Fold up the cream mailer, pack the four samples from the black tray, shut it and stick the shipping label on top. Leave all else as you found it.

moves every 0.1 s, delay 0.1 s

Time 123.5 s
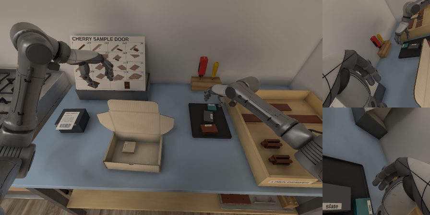C545 R574648413507596526420490560066t512510634i525592636m507591635r489592631e613595301 L444585374512599511425517436045t514480634i525419635m506419635r489418631e392605302

R504499506505476496500
R504499506506476496500
R504499507506477496500
R503499505505481497500
R501498503503486498500
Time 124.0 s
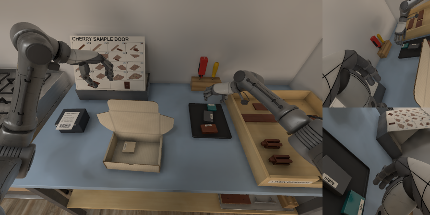C545 R576648417501593536403492524068t512509634i525592636m507592635r489593631e608590308 L444585374512599511425517436045t514480634i525419635m506419635r489418631e392605302

R501498500501492499500
hold
hold
hold
hold
R501508498
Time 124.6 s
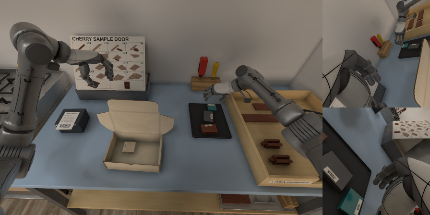C545 R576647418498592538401492514068t512509634i525592636m507592635r489593631e604587312 L444585373512599511425517436045t514480634i525419635m506419635r489418631e392605302

R501518497
R501526497
R500527497
R500521497
R499513497
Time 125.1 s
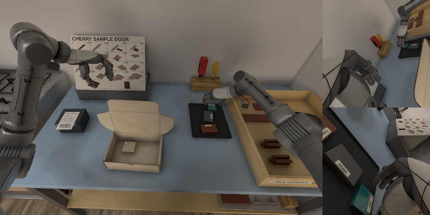C545 R576659417498593538401492514068t512509634i525592636m507592635r489593631e597590314 L444585373512599511425517436045t514480634i525419635m506419635r489418631e392605302

hold
R500500497
Rt500501500
hold
Rt500501500i500499500m500498500r500498500
Rt501504500i500495500m500495500r500495500
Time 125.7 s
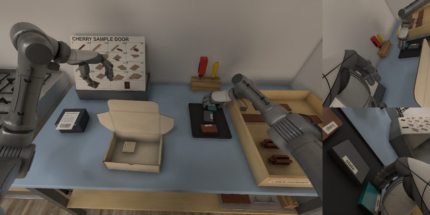C545 R577661417499592538401493514067t512509634i525592636m507592635r489593631e596590314 L444586374512599511425517436045t514480634i525419635m506419635r489418631e392605302

hold
Ri500495500m500495500r500495500
Rt501504500i500495500m500495500r500495500
Ri500495500m500495500r500495500
Rt501505500i500495500m500495500r500495500
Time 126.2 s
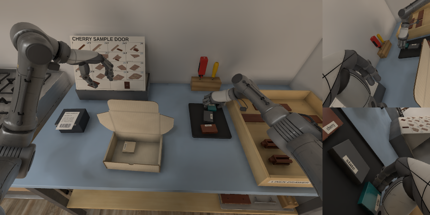C545 R577661417499592538401493514058t512511634i525586636m507585635r489586631e596590314 L444585374512599511425517436045t514480634i525419635m506419635r489418631e392605302

Rt501505500i500494500m500495500r500495500
Rt501505500m500495500r500495500
Rt501505500i500494500m500495500r500495500
Rt501505500i500494500m500495500r500495500
Rt500501500i500494500m500499500r500495500
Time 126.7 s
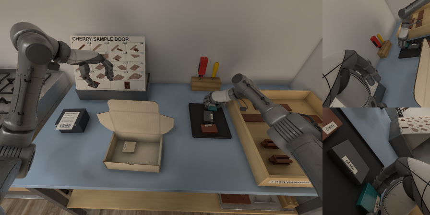C545 R576661417498592538401492514047t513515634i525579636m507578636r489578631e596590314 L444585374512599511425517436045t514480634i525419635m506419635r489418631e392605302

Rt500501500i500498500m500499500r500494500
Rt501508499i500496499m500497499r500496500
Rt501516498i499492498m500495498
Rt502520497i499489497m500494498
R500499497500500499500t501519497
Rt501519497i499489498m500493499r500499500
